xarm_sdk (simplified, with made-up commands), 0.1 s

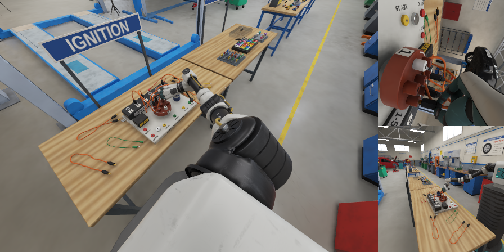R 582 -469 159, 88 3 -47, 1 100 8, 0, tips 14 39 123, 16 57 126, 7 45 63, -10 42 56, -22 42 51. Base. Head -52 55. Camera 35 -61 736, 35 -45 -82, -79 -61 0
arm.set_servo_cartesian([582.5, -468.8, 158.9, 170.2, 61.5, 170.8])
arm.set_gripper_position(0)
arm.move_thumb(13.6, 38.5, 123.0)
arm.move_index(15.8, 57.1, 125.8)
arm.move_middle(6.9, 44.6, 63.4)
arm.move_ring(-9.7, 42.0, 56.4)
arm.move_little(-21.9, 41.8, 51.1)
base.move(0.0, 0.0, 0.0)
head.move(-52.3, 55.1)

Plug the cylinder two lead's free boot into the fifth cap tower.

arm.set_servo_cartesian([579.4, -470.9, 148.4, 170.6, 61.1, 171.1])
arm.move_thumb(19.1, 67.3, 108.8)
arm.move_index(23.2, 24.1, 108.1)
arm.move_middle(6.8, 43.9, 63.5)
arm.move_ring(-10.3, 42.4, 56.0)
arm.move_little(-21.7, 42.2, 50.7)
